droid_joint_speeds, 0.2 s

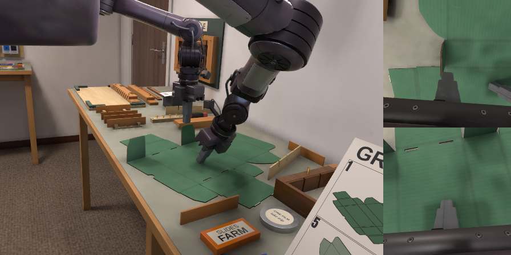R joints 60 28 -93 70 -46 5 40, 498 -34 18, -1 50 -86, 100 -6 -5, 0. L joints 77 16 -97 60 -73 -5 129, 563 100 97, 0 -1 -100, -7 -100 1, 0. Torso joints 831. Base. Camera -148 -599 394, 69 65 -31, 70 -71 7

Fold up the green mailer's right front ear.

[0.00, 0.43, 0.24, 0.74, -0.20, -0.57, 0.77, 1.00, 0.04, 0.19, -0.04, 0.49, 0.13, 0.00, -0.64, 1.00, 0.002, 0.000, 0.000, 0.00]
